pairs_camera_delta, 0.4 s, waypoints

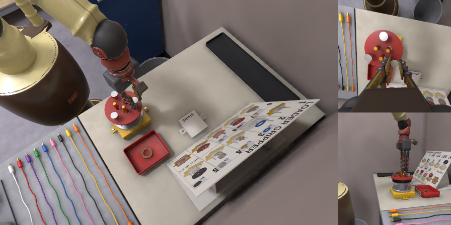R -118 -44 713, 5 42 91, 67 -69 28, 22. Base. Camera 784, -5 -41 -91

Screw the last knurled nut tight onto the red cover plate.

position x=+0 y=+1 z=+1 rotation rx=+0.0 ry=+0.3 rz=+0.0 grip=-22 | base forward=+0 left=+0 turn_left=+0.0
